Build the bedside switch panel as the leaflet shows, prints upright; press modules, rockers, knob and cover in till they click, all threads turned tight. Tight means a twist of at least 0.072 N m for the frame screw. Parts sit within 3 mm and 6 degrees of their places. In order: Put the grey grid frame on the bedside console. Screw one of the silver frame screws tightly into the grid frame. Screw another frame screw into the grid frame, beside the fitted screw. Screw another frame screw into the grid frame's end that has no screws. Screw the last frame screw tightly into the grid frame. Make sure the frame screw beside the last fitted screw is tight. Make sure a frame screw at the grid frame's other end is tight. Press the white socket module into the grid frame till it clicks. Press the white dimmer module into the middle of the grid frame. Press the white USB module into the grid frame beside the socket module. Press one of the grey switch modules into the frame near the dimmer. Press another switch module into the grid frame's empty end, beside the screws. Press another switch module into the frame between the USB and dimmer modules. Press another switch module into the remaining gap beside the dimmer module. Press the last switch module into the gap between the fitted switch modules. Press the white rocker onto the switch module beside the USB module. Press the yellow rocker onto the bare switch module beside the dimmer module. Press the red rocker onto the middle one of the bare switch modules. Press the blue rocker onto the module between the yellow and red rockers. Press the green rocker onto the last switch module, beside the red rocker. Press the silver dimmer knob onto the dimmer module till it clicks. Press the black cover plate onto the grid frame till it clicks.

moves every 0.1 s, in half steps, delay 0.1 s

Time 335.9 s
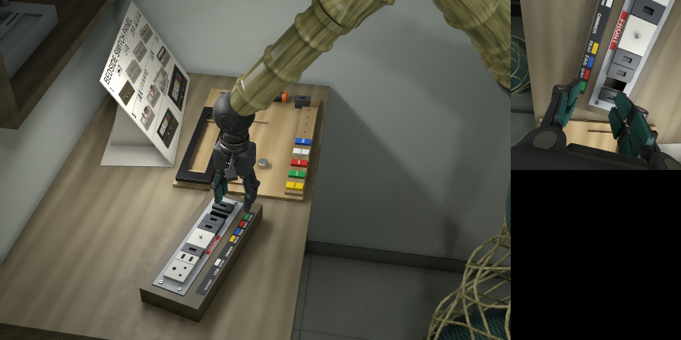C541 R488748517500600500407500538059e561597492

R545500614501494498500
R548500614500494500500
R546498613500494500500
R546500616501494498500
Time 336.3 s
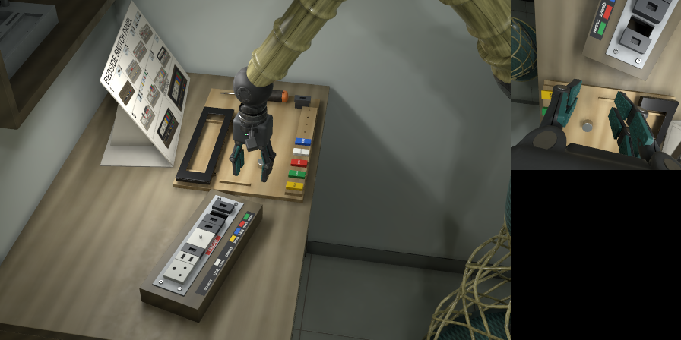C541 R499748545500600499405500533059e559589517

R545500614503494500500
R546500613503494500500e507482597
R546498613500494500500e510484600
R548500614500492500500e512490591
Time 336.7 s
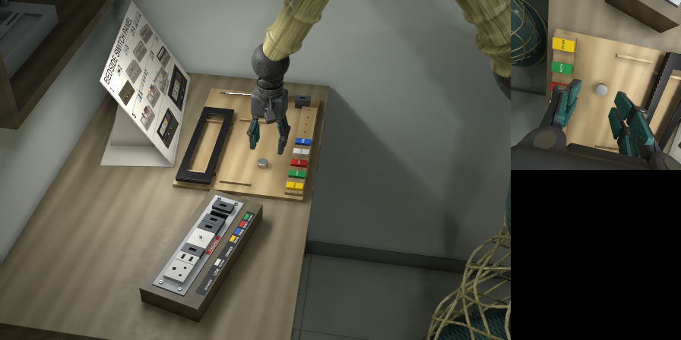C541 R508748567500600500404500529059e560586534

R545500614503494500500e514494585
R545498611503494500500
R548498614501494498500
R546498616501494498500
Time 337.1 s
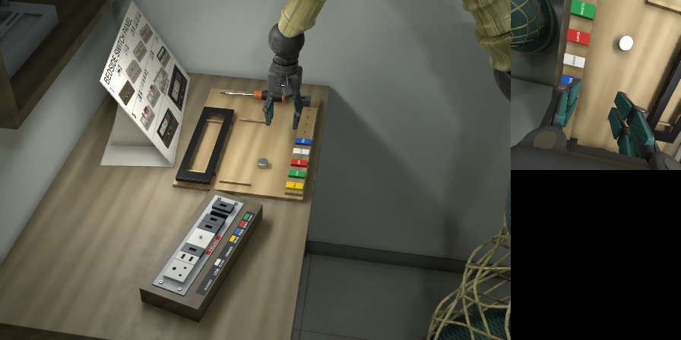C541 R520748595500600499403500523059e566584561

R543500613503494500500
R544500609502494501500
R544498603502494501500
R536498587503494500500
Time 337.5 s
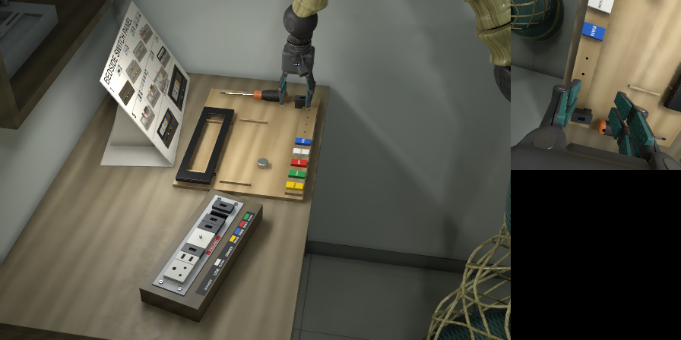C541 R529748616500600499402500519059e571585575

R525500565
R513508541
R509518525
R503518510
